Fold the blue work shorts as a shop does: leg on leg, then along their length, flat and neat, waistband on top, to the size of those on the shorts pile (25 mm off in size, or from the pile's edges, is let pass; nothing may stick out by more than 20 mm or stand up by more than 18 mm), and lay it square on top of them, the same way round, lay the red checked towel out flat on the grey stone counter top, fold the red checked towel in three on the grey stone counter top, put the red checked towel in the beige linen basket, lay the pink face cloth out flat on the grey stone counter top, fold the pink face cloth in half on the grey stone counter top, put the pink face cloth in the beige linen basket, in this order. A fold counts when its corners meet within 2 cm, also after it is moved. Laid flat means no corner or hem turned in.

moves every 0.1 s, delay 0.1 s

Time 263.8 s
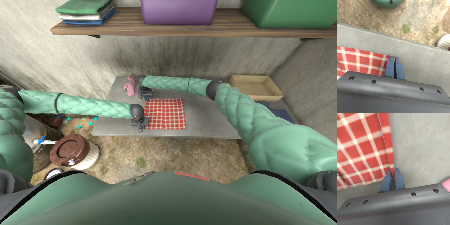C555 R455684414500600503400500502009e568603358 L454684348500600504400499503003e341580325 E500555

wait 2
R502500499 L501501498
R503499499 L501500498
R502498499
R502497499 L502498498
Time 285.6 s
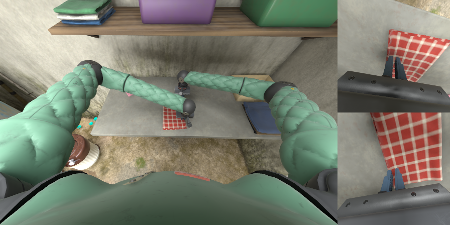C555 R526673399500599486400500502008e630593340 L526673360500597526400500502007e409580365 E500555

R496509489498500500500 L497509511504500500500
R497511492497500500500 L497511508504500500500
R499513495 L499512504
R501513498 L501512501
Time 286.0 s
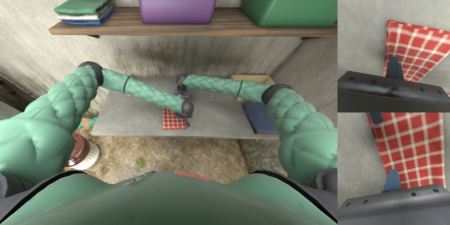C555 R524678395500598482400500502000e629595339 L525678365500595531400499502000e408581365 E500555

R505510499 L505510498
R509506501 L509507496
R510502505501500500500 L511502493499500499500e512504501
R509500509502500500500 L510500489497500499500
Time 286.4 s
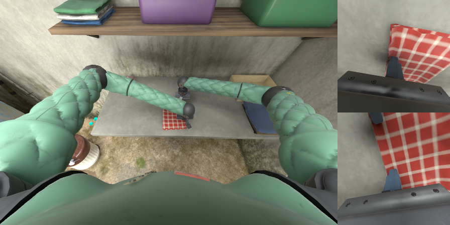C555 R527683396500598482400500502000e630597338 L528682364500595531400500502000e411585364 E500555

R505499512504500500500 L505499486495500500500
R502499515505500499500 L502500482494500500500
R499499516505500499500 L500499481494500500500
R499499517504500500500 L500500481494500500500
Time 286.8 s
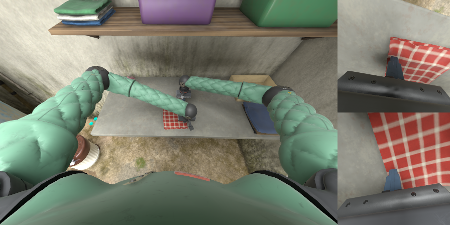C555 R529683402500599488400501502000e630597338 L530683358501597524400500502000e413586364 E500555

R499499517505500500500 L500500482494500500500e501504499
R500499515505500500500 L500499483494500500500e501504499
R499499508 L500499489496500500500e500501500
R499498502 L499499495e500501500
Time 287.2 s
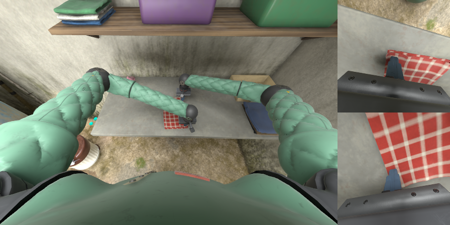C555 R530683409500600494400500502000e629597339 L531683351500599515400500502000e413588364 E500555

hold
hold
hold
hold
R500499499e494499504 L500499499
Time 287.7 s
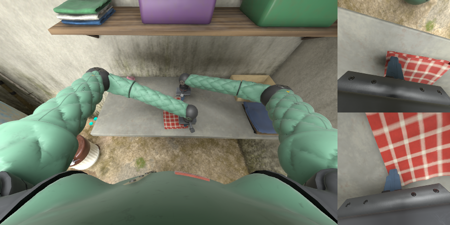C555 R530683409500600494400500502000e628596339 L530683351500599515400500502000e413588364 E500555

R500500499
hold
hold
hold
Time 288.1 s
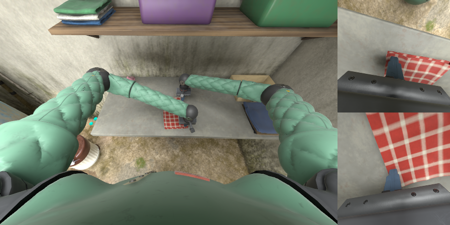C555 R530684409500600494400500502000e628596340 L531683351500599515400500502000e414588364 E500555

R499498506502500500500 L499499492497500500500
R499499513504500500500 L500500485495500500500
R499499513504500500500 L500500485495500500500
R499499509503500500500 L499500489496500500500
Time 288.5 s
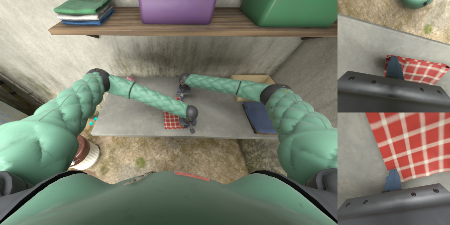C555 R530684413500600498400500502000e628596340 L531683347500599510400500502000e413589363 E500555

R500500504 L499500494
R500500501
hold
hold
R499500499
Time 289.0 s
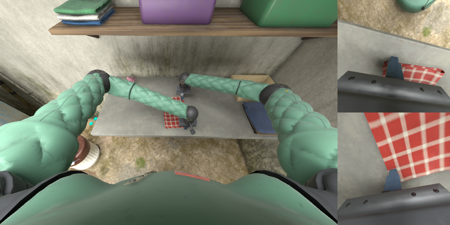C555 R530684415500600499400500502000e627596341 L531684345500600507400500502000e413590363 E500555

hold
L499499499
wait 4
R500500499
R502500499 L502499499
R504499499500500499514 L504498499500500500514
R505495499 L505494499
R504490498500500500530 L504489499500500500530
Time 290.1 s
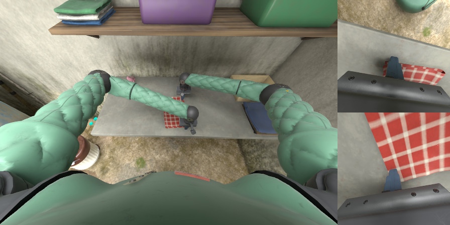C555 R531684415500600499400500502000e628596340 L532684345500600507400500502000e414591363 E500555

R501483497 L501483498e500491503
R498477497501500500520 L497478496500500500508e497489503
R496476497 L495477496e495488503
R496478497 L496479497
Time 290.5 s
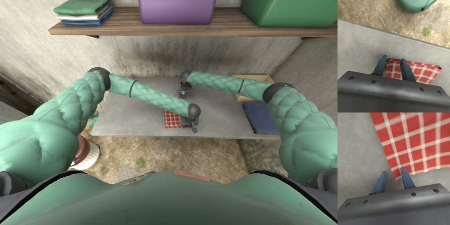C555 R532678414500600500400500502038e630593340 L532678345500600507400500502038e414587364 E500555

R497487498 L498487498
hold
hold
hold
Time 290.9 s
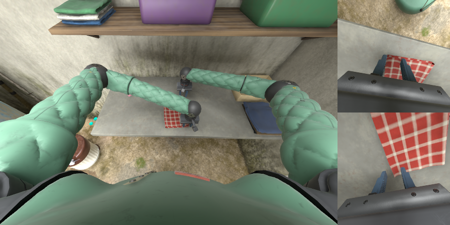C555 R531672414500600500400500502038e631591340 L532672344500600507400500502038e413584365 E500555

R499500500 L499500502
R498502501500499500500 L500502506500499500500
R497505503501498501500 L501506510499498500500
R497507505501497502503 L502508513499497501503
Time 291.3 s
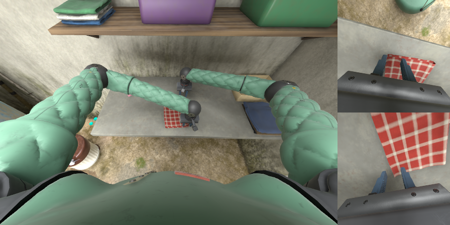C555 R531673414500600500400500501038e630591340 L532673346500600507400500502038e413584365 E500555

R498509505502497502500 L502510513499497501500
R498511504502497501504e493505502 L502512511498497501504
R498514502502498501500 L501514506498497501500
R498514500501498501500 L500515502e506508498
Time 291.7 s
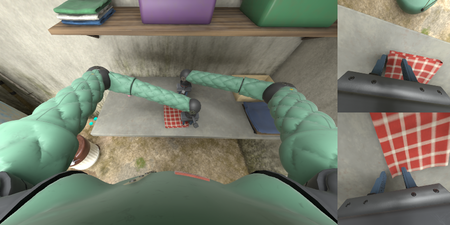C555 R530678417498600502400498497042e629593340 L533678351498600504400498497042e415587364 E500555

R499513498 L499513500500499500500
R499509499500500500495 L499509499500499500495
R498505498 L499505498
R498501499501500500490 L498502499501500500490
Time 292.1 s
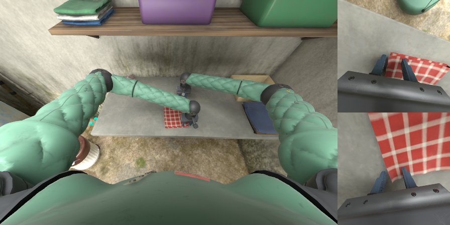C555 R530684417497600503400497495042e628596340 L533684352497600503400497495042e416590363 E500555

R498501499
R498500499500500500495 L498501499500500500495
R497500499 L497501499
R498500499500500499495 L497501499500500499494
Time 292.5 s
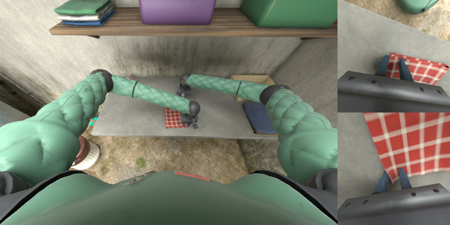C555 R529684417496600503400496495027e628597340 L533684352496600504400497495028e416590364 E500555

R497500499 L496501499
R497500499500500500495 L496502499500500500495
hold
R498501499500500499495 L497501499500500500495
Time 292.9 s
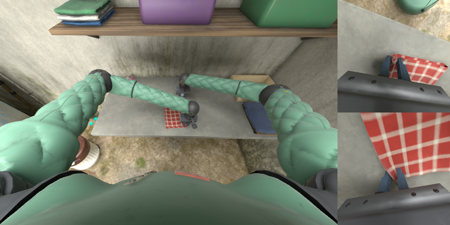C555 R528684417496600503400496495018e627597340 L532684352497600503400497495018e415590364 E500555

R497501499 L496501499
R497500499500500500496 L497501499501500499496
L496501499
R498501499500500500495 L496501498500500500496
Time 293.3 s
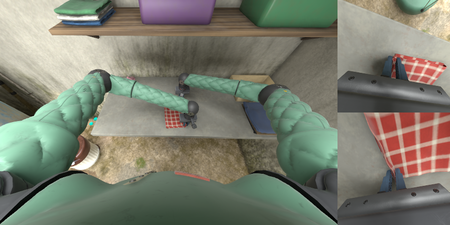C555 R527684417496600503400496495011e626597341 L531684352497600504400497495011e414590363 E500555

R497501499 L496502498
R496501499500500499495 L496502499500500500495
R496501499500500499495 L496501499
R496501499500500500495 L496501498
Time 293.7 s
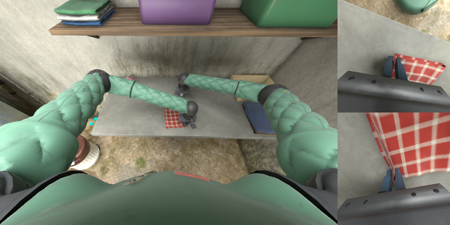C555 R526684417497600503400497495010e625597341 L530684353497600504400497495010e413590363 E500555

L496502498
R498501498
hold
R498501499
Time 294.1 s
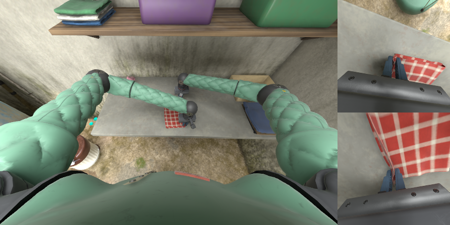C555 R526684417496600503400497495009e625597341 L530684352497600504400497495010e412590363 E500555

L497501499
hold
hold
hold
R499500499
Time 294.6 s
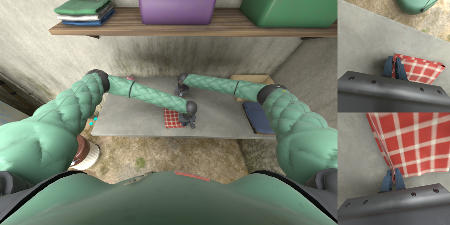C555 R526684417496600503400497495009e625597341 L529684352497600504400497495010e412590363 E500555

R499499499501501500500 L498500498500501501500
R499497499 L498498498
R498495499 L498496499
R496491499 L496492499
R494487498 L494487498e495492502
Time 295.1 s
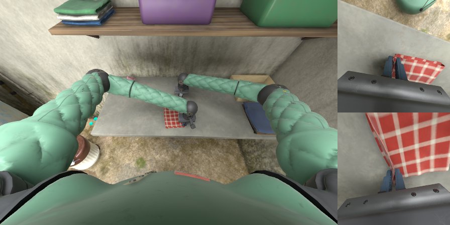C555 R525684417496600504400496496010e626597341 L529684352496600504400496496009e412589363 E500555

R492483498 L492483498e493490502
R491481498 L491481498e491490501
R490480499 L490480498e490491500
R490481499 L490482498e490491500
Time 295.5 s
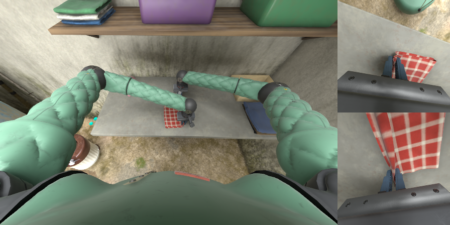C555 R523677417496600504400497496010e625595342 L526677352496600504400496496009e409585364 E500555

R490484498 L491485498e491492500
R492488498 L493489498e494494500
R496494499 L496494499
hold
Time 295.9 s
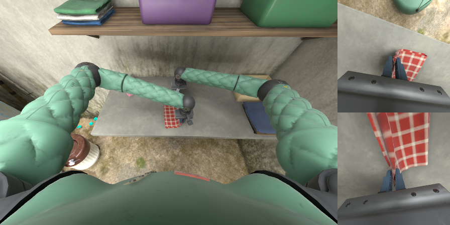C555 R519671416496600504400497496010e624592344 L523671351496600504400497496009e405581364 E500555

hold
hold
R494494499500500499500 L495494498
R488488499 L490488498501501499500
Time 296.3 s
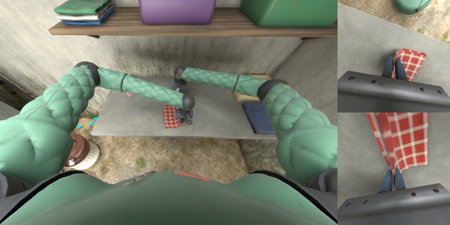C555 R519671416496600504400496496010e624592344 L523671352496600504400496496009e405581364 E500555

R484480500501501498500e484492512 L484481500501501498500
R483474501 L481476500501501498500
R486472502501501498500 L481473501501501498500
R491471503502502498500 L482472502501502498500
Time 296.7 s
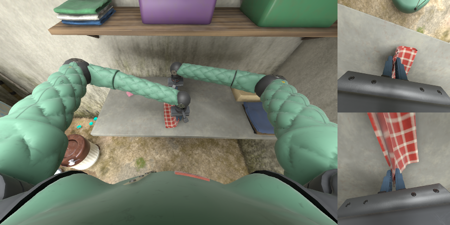C555 R513662417499600504400499497010e620589348 L516662352499600505400499497009e397576363 E500555

R498471503504506499500 L482472502504506500500e480478497
R504473503507509501500 L484472503507509501500e486474499
R510472504509510502500 L486472505508510502500e488475499
R513471505509511502500 L487472507508511502500e488476498
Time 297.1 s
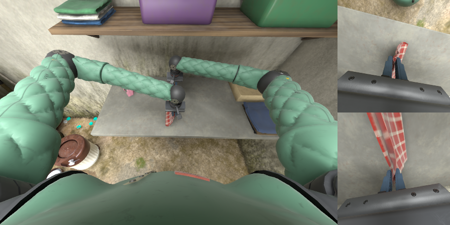C555 R513652419500599510400500505010e621584349 L510652354500599511400500505009e389567361 E500555

R515473505509511502500 L489473508509511502500e490478498
R517475505509512502500 L490475509509511502500e492478498
R517478504508511502500 L493479508508511503500
R518480504508511503500 L495480509509512504500
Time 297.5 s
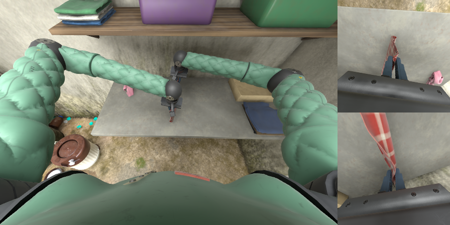C555 R520640421500597525403494524009e629580346 L504640358501597525403495523009e384556361 E500555

R520483503509511504500 L497483510509511505500
R522482503509511504500 L497483511508511505500
R524484502508511504500e519498488 L498483512508511505500
R525485502508511504500e518498488 L498484513508511504500e500482500
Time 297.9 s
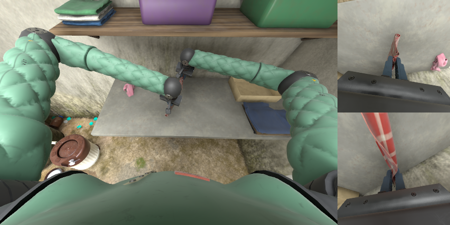C555 R528633423500593536408486536009e637579340 L503634363500593536408486537009e384548361 E500555

R525486501509511504500e518501486 L498486514508511504500e501483500
R524486500508511505500e517502485 L498487514508511505500e501485499
R525488499507511506500e518503484 L500489515507511506500e504486502
R526489499507511507500e518504483 L502489517507511507500e507486503
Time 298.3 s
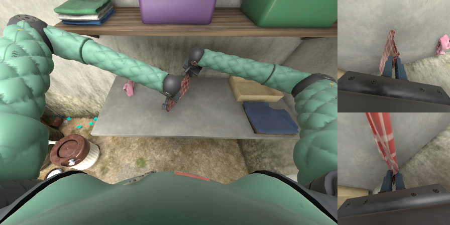C555 R540626424501588548418473550009e647577333 L503627370501588548418473551009e385539362 E500555

R527490500506511507500e517504482 L504490517506510507500e509487502
R528491499506511506500e516503482 L505490518506510507500e509487502
R528491499506511506500e516503482 L505491520506511507500e510487503
R526492498506511507500e515504482 L505493520506511507500e510489503
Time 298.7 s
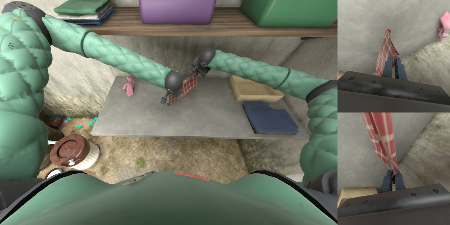C555 R552623423501583556431460560009e656577324 L505623379500583556431460560009e388532363 E500555

R526493498506511508500e514504482 L506493521506511507500e512489503
R525494498505511507500e513504483 L507494521505511507500
R525494498504511508500e512504483 L508494522504511508500
R526494497504511509500e512503482 L510494524504511509500
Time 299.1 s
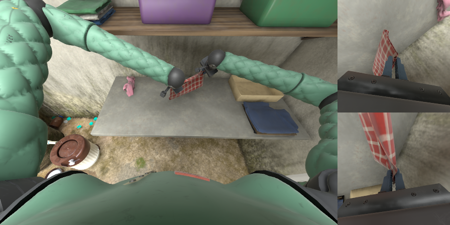C555 R564620423501578562447448567009e663578314 L508620389502578562447448567009e393526363 E500555

R526496496504511509500e513502481 L511495524504510509500
R524496496504510508500 L511496523503510509500
R519497496503509507500 L509497519502509507500
R512497496502506505500 L505498512502506505500
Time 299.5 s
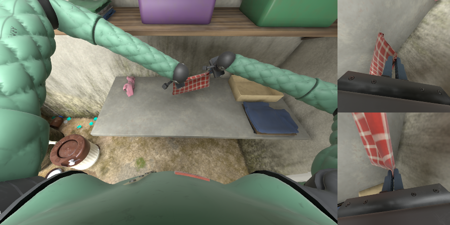C555 R575619422501575566465438570004e670578304 L513619399501575566465438571009e400520365 E500555

R505497498501503502490 L502498505
R500498499
L498498499500500500500
hold
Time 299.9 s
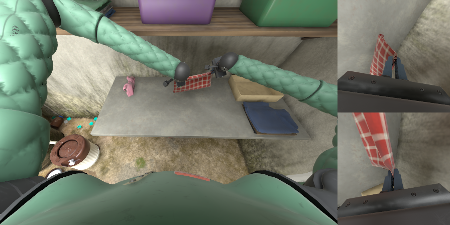C555 R577619421502574567470436571004e672578301 L515619402501574567470436571009e402519365 E500555

hold
hold
hold
L499499499
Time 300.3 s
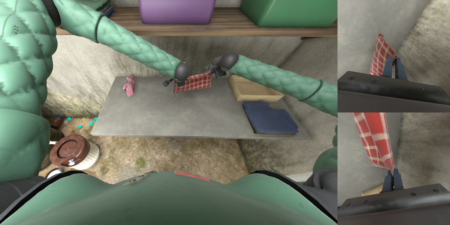C555 R577619421502574567470436571004e672578301 L515619402501574567470436571009e402519365 E500555

hold
Le495516502
Le490533503
Le485540502
Le486541501
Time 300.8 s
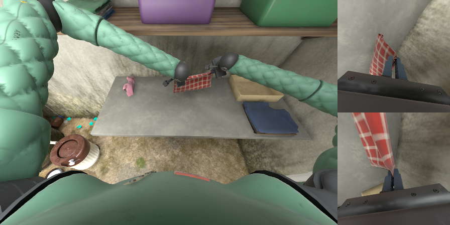C555 R577619421502574567470436571004e671578301 L515619402501575567470437571009e399525366 E500555

Le490541501
Le491542500
Le492540499
Le491544497
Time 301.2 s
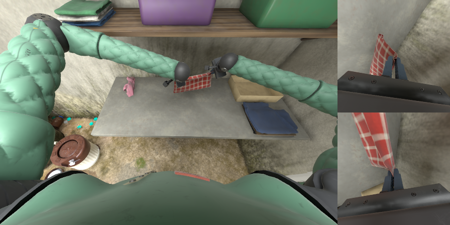C555 R577619421502574567470436571004e672579301 L515620402501575567470437571009e394541365 E500555

Le493542496
Le495538496
Le496540495
Le497541494
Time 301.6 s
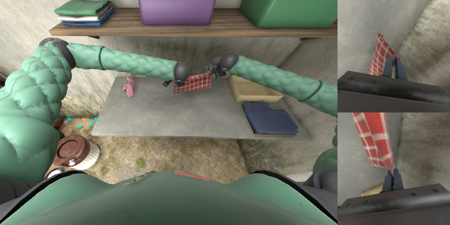C555 R577619421502574567470436571004e672578301 L515620402501575567470437572009e390558364 E500555

L499498499501500500500e501537494
Le501538493
Le502538492
Le503539491
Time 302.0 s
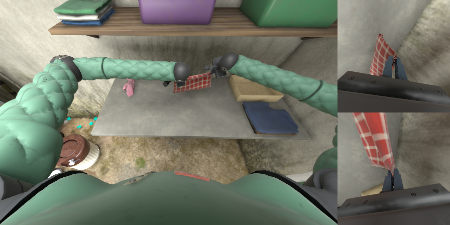C555 R577619421502574567470436571004e672578301 L515619402501574567470436571009e388573361 E500555

L499498499e504539490
Le506538490
Le507535490
Le507530491
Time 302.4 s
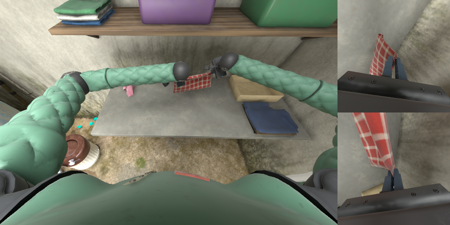C555 R577619421502574567470436571004e672578301 L515619402501574567470437571009e389589356 E500555

hold
hold
hold
hold
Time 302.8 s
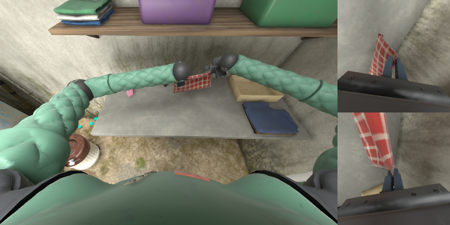C555 R577619421502574567470436571004e672578301 L515619402501574567470436571009e390597354 E500555

hold
Re495513502
Re492524500
Re491529499
Re490529499
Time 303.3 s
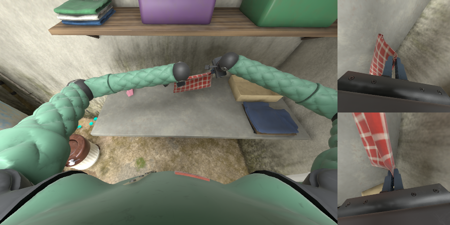C555 R577619421501574567470437571004e671583301 L515619402501574567470436571009e390597354 E500555

Re489530499
Re488530499
Re487531499
Re485532499
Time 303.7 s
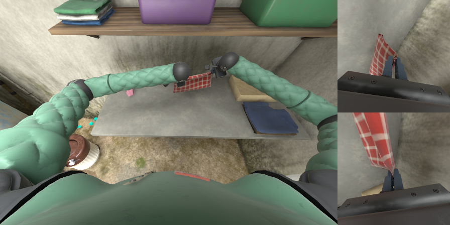C555 R577619421501574567470436571004e668594299 L515619402501574567470436571009e390597354 E500555

Re484532499
Re482532499
Re480533499
Re479533499
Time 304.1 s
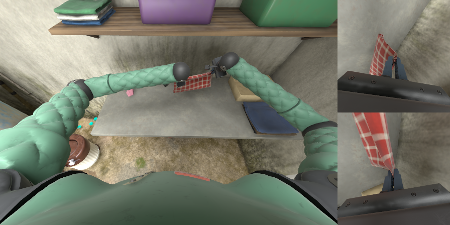C555 R577619421501574567470436571004e662607297 L515619402501574567470436571009e390597354 E500555

Re478533499
Re475534500
Re473534500
Re471534500
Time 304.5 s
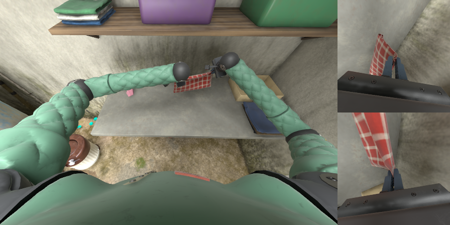C555 R577619421501574567470436571004e654621295 L515619402501574567470436571009e390597354 E500555

Re469533500
Re467532500
Re466531500
Re464529501
